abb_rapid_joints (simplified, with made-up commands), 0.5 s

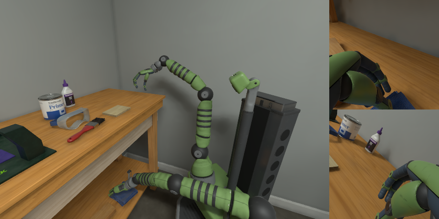R joints 45 -18 5 66 12 70 -30, 371 -590 1050, 28 -8 -96, 92 -27 29, 50, tips 15 8 146, 23 73 144, 6 73 144. L joints -45 103 10 38 -100 37 141, 644 -450 274, 23 -50 -83, -96 -25 -11, 34, tips 15 -17 147, 23 -66 144, 6 -66 144. Torso joints 14. Camera 639 517 1324, -35 -86 -37, -93 38 1
T_ROB_R: MoveAbsJ [44.9,-17.5,5.2,66.5,11.7,69.9,-30.1], v10, fine, tool0;
T_ROB_R: g_MoveTo 49.9;
T_ROB_R: Set_thumb [14.8,8.1,146.1];
T_ROB_R: Set_index [23.3,72.9,143.9];
T_ROB_R: Set_middle [6.2,73.0,143.7];
T_ROB_L: MoveAbsJ [-44.9,103.3,9.7,37.8,-99.6,37.0,140.5], v10, fine, tool0;
T_ROB_L: g_MoveTo 34.1;
T_ROB_L: Set_thumb [14.9,-16.6,147.0];
T_ROB_L: Set_index [23.0,-65.8,143.6];
T_ROB_L: Set_middle [6.4,-65.5,143.8];
Set_torso [13.6];

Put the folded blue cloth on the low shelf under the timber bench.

T_ROB_R: g_MoveTo 50.2;
T_ROB_R: Set_thumb [14.8,7.7,145.8];
T_ROB_R: Set_index [23.3,72.8,143.7];
T_ROB_R: Set_middle [6.1,72.4,143.6];
T_ROB_L: MoveAbsJ [-44.4,107.8,10.3,31.9,-98.7,34.7,139.3], v50, fine, tool0;
T_ROB_L: g_MoveTo 34.0;
T_ROB_L: Set_thumb [14.9,-16.4,147.0];
T_ROB_L: Set_index [23.0,-66.1,143.8];
